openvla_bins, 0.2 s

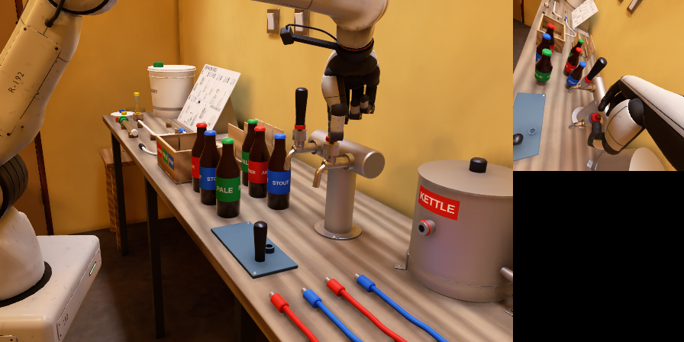R 157 -64 923, 0 95 31, 14 -30 94, 14, tips 24 42 155, 25 91 156, 9 62 105, -14 57 94, -30 55 84. Base. Camera 467, 1 -95 -31

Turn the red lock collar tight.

127 128 129 129 71 109 15 128 133 128 128 124 128 128 128 128 128 128 128 128 128 128 128 128 128
